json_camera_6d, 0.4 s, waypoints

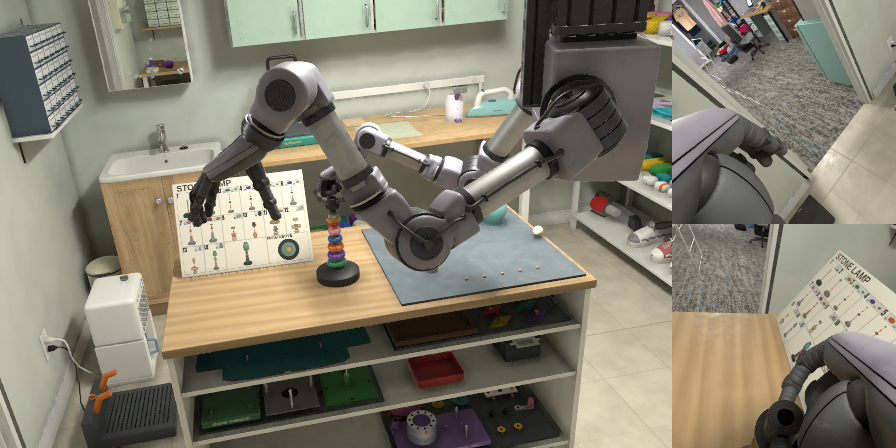R -12 -57 1755, -2 100 5, -92 -4 39, 11, tips 15 28 108, 22 63 109, 5 44 68, -11 41 61, -27 38 55. L -154 -17 970, 8 91 41, 98 0 -19, 96, tips 15 12 123, 26 -105 124, 5 -106 125, -16 -106 122, -40 -102 103. Base. Camera 901, -8 -91 -41
{"right": {"position": [-0.012, -0.057, 1.755], "rotation": [-0.393, 0.038, -0.919, -0.919, -0.038, 0.392], "gripper": 0.011, "thumb": [0.015, 0.028, 0.108], "index": [0.022, 0.063, 0.109], "middle": [0.005, 0.044, 0.068], "ring": [-0.011, 0.041, 0.061], "little": [-0.027, 0.038, 0.055]}, "left": {"position": [-0.154, -0.017, 0.970], "rotation": [0.177, -0.415, 0.893, 0.981, 0.004, -0.193], "gripper": 0.096, "thumb": [0.015, 0.012, 0.123], "index": [0.026, -0.105, 0.124], "middle": [0.005, -0.106, 0.125], "ring": [-0.016, -0.106, 0.122], "little": [-0.040, -0.102, 0.103]}, "base": [0.000, 0.000, 0.000]}

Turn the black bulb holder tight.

{"right": {"position": [-0.011, -0.057, 1.756], "rotation": [-0.935, -0.202, -0.292, -0.214, -0.336, 0.917], "gripper": 0.000, "thumb": [0.018, 0.043, 0.102], "index": [0.021, 0.048, 0.101], "middle": [0.005, 0.044, 0.064], "ring": [-0.011, 0.042, 0.056], "little": [-0.027, 0.039, 0.052]}, "left": {"position": [-0.154, -0.017, 0.970], "rotation": [0.177, -0.413, 0.893, 0.981, 0.004, -0.193], "gripper": 0.096, "thumb": [0.015, 0.012, 0.123], "index": [0.026, -0.105, 0.124], "middle": [0.005, -0.106, 0.125], "ring": [-0.016, -0.106, 0.122], "little": [-0.040, -0.102, 0.103]}, "base": [0.000, 0.000, 0.000]}
